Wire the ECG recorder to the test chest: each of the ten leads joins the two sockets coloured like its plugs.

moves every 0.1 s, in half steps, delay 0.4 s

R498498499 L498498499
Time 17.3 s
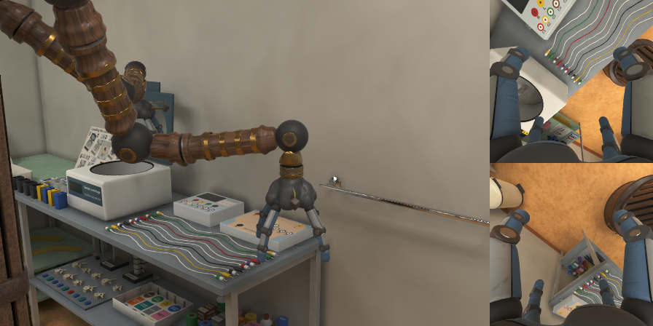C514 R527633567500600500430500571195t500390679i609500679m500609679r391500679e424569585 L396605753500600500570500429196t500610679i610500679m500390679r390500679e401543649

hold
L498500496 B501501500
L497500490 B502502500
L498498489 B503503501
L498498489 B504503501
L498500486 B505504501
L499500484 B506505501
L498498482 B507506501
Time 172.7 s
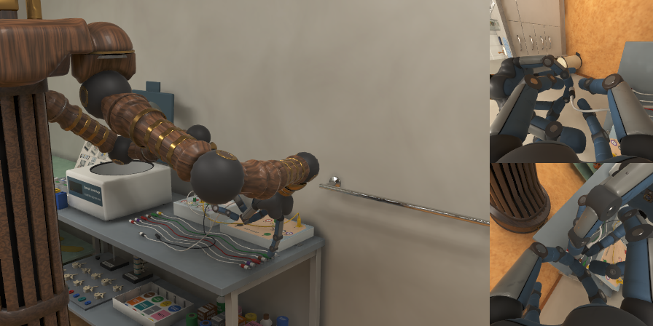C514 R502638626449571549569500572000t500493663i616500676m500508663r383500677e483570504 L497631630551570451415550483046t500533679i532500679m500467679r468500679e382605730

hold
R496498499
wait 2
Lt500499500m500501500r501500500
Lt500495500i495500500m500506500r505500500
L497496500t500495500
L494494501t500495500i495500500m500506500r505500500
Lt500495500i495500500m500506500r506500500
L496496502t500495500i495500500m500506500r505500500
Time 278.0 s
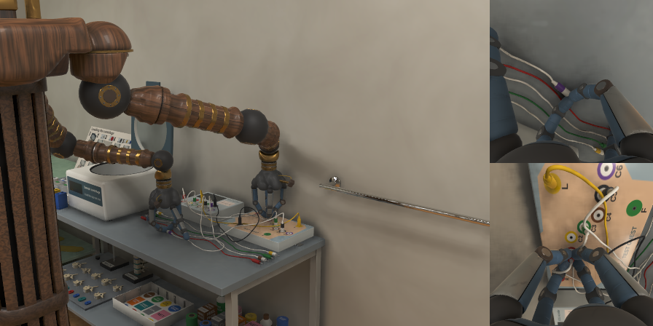C514 R521672735500600500400500498005t500489678i511501678m501513678r486500678e502569638 L420687733501600499422500438000t500507666i646500657m500492666r357500661e319604755

Lt500481482i492500506r506500504
Li492500505r505500504
Li492500505r507500504
L501500498500502500500i492500505r507500505
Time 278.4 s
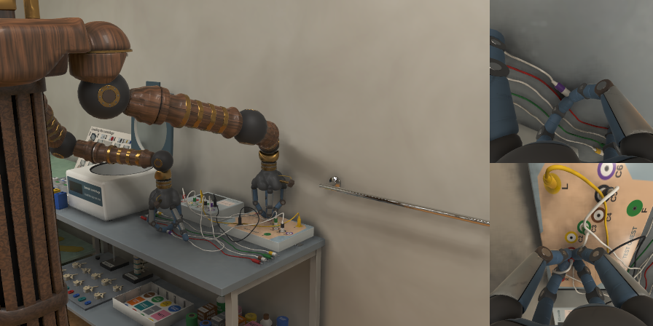C514 R521672735500600500400500498005t500489678i511501678m501513678r486500677e501569638 L420688733501600499422500438000t500507664i638500664m500492664r364500666e319604755

R497530498 Li492500505
Ri462499469r537499471 Li492500505r506500504
R497522498t500520485i471499477m499469476r529499478 Li491500505r502500501
R497514498t500500495i495499492m499492491r506499493
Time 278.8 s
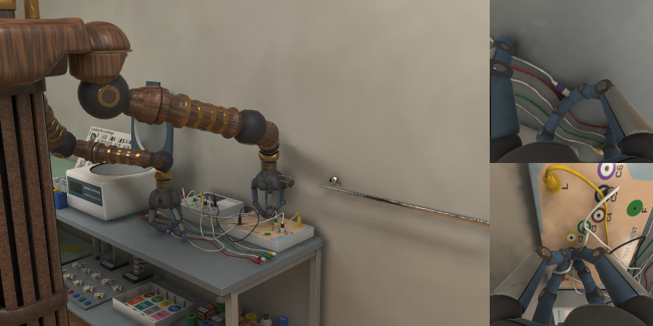C514 R521672736500600500400500498005t500489678i511501678m501513678r486500677e501569638 L420687733500600500422500438000t500507664i629500670m500492664r368500669e319604755

R497506498t500483500i516499500m499514499r486500500e497498508 L500494500i493500504r503500502
R497498498t500479502i521499503m499519502r481500503 L499482502r506499503
Rt500481503i523499504m498522504r480500504 L498464499
R498492496t500493502i516499503m499511503r484500504 L499446494498498499500
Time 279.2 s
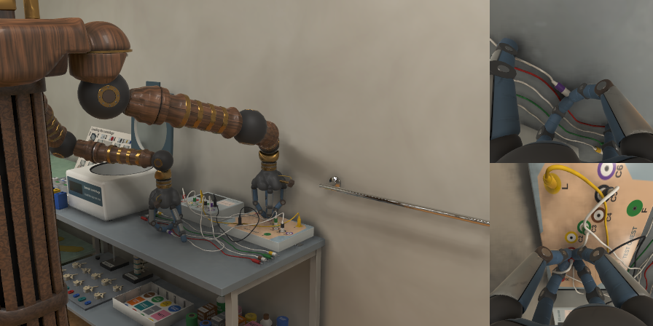C514 R521672736500600500400500498006t500488677i511501677m501514678r486500677e501569638 L420687732501600500421500438000t500507664i626500672m500492664r369501670e319604755

R498490496i510500501m500503500r489500502 L508428486491498491500i498500500r506500503
R498490496t500501500i505500501m500499500 L520418475483496486500r507500504e487494505
R500474497i502500501r498500501 L535410464471494475500i498500501r507500503e477508494
R500452500i500500501m500499500r501500500 L550406450461492465500i498500501e467528477
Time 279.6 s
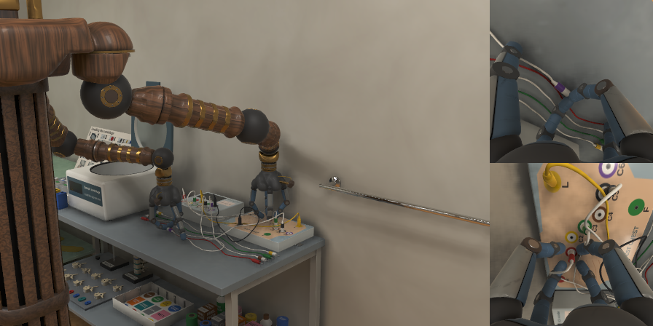C514 R520672736500600500400500498046t500467678i532500678m500532679r468500678e502568638 L421682733501600499421500438000t500507664i620500676m500492664r375500673e318602756

R498428499i496500500r503500500 L555404443454490461500e466546461
R498412496i494500499r506500499 L557408440452488457500r502500501e472556449
R496410492499504502500 L554420445457490460500
R490420490498508506500r504500499 L545434453464492467500
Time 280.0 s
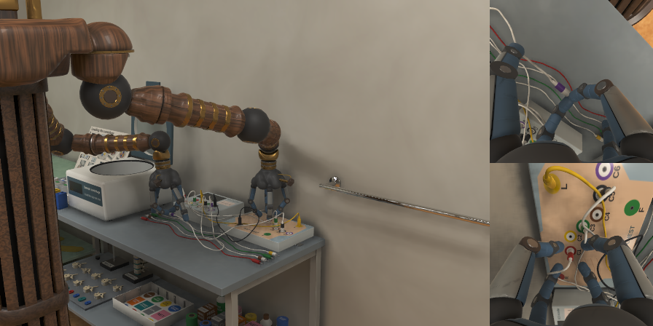C514 R521668736500600500400500498046t500468679i539500680m500533679r461500680e504565636 L427663726516597483424501435000t500507664i618500676m500492664r382500676e313604754

R476438478498520513500e512478479 L532456469474494477500
R459450464499532522500e519488462 L519476484486496485500
R444454451499544526500e523502443 L507490493493498493500
R434452441498552530500e525512430 L502496494
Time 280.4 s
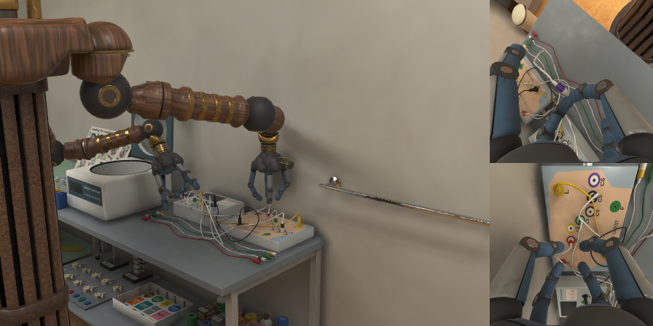C514 R520650735499600500400499500045t500468679i533500679m500533679r466500679e508556632 L440644714544579457430501429000t500507664i616500677m500492664r385500677e308615744

R428452435499556536500e525520415
R428452435498558538500e521526407
R426452435498558538500e516530404
R424452437499558536500e511532398 L498500499
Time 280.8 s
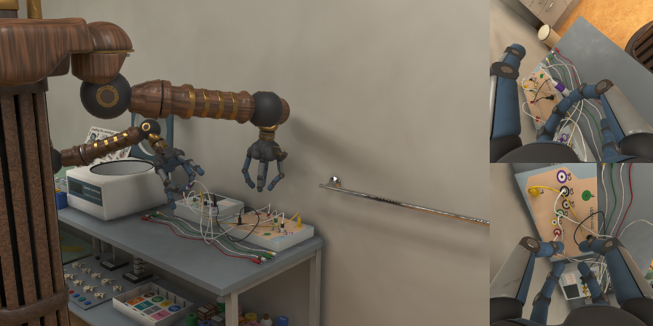C514 R510638727484599502405484526045t500468679i533500679m500533679r467500679e514554619 L444639711552571451431500427000t500507664i616500677m500492664r385500677e307618741

R426454435499558536500e504538390
R424452434500556539500e496542387
R423452436500556539500e489542384
R424454437499556536500e481542384
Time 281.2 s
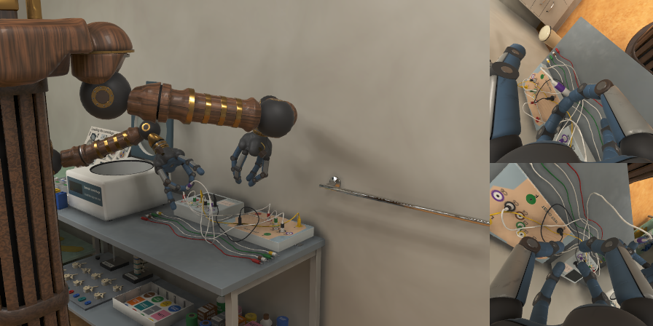C514 R493627713463592514432463563045t500468679i533500679m500533679r467500679e519559596 L444639710552570451431500427000t500507664i616500677m500492664r385500677e307618741

R431458442499552533500e476538395
R438462449501544530500e472534407
R455472466501532523500
R472486480500518514500
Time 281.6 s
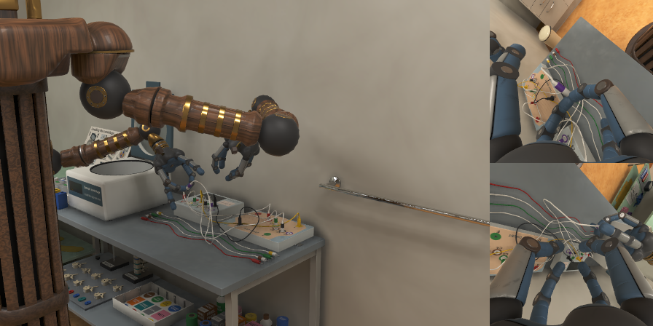C514 R477617700451581533476451584045t500468679i533500679m500533679r467500679e517566569 L444639710552570451431500427000t500507664i616500677m500492664r385500677e307618741

R485496494
R492502501500502503500
R487512508
R478524517
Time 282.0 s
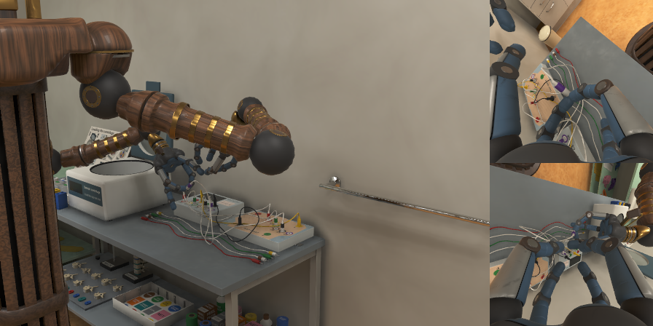C514 R466609691449572548510450586045t500468679i533500679m500533679r467500679e512571554 L444639710552570451431500427000t500507664i616500677m500492664r385500677e307618741

R467538526
R459550534e502522546
R455558539
R457558541
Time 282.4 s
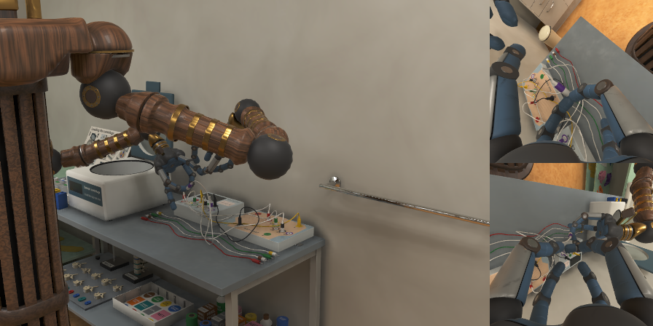C514 R463611692449570549513450586045t500468679i533500679m500533679r467500679e512573555 L444639710552570451431500427000t500507664i616500677m500492664r385500677e307618741

R460550536
R466540527
R477526518
R487514508
